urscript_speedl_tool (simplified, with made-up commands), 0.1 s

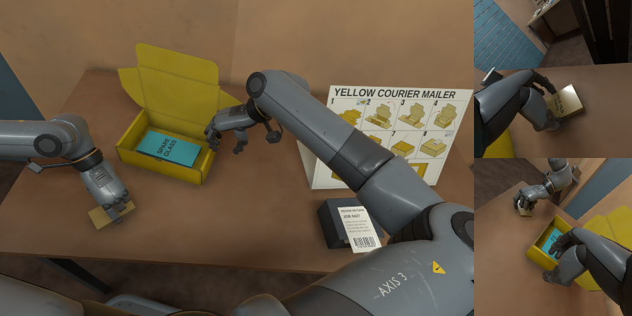R 28 514 417, 0 100 0, -97 0 23, 37, tips 17 20 123, 26 73 125, 6 74 125, -15 73 121. L -242 637 290, 3 100 0, -73 2 68, 35, tips 16 -9 124, 26 -76 125, 6 -45 63, -14 -42 56. Base. Camera 654, 9 80 60, 99 -11 0

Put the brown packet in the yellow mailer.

right: speedl(in_tool([0.000, 0.000, 0.000, 0.00, 0.00, 0.00]), a=5)
right: rq_move(157)
right: set_thumb([0.000, 0.000, 0.000])
right: set_index([0.000, 0.000, 0.000])
right: set_middle([0.000, 0.000, 0.000])
right: set_ring([0.000, 0.000, 0.000])
left: speedl(in_tool([0.007, 0.005, -0.025, 0.00, 0.00, 0.00]), a=5)
left: rq_move(202)
left: set_thumb([0.000, 0.000, 0.000])
left: set_index([0.000, 0.000, 0.000])
left: set_middle([0.000, 0.000, 0.000])
left: set_ring([0.000, 0.000, 0.000])
set_base([0.000, 0.000, 0.00])
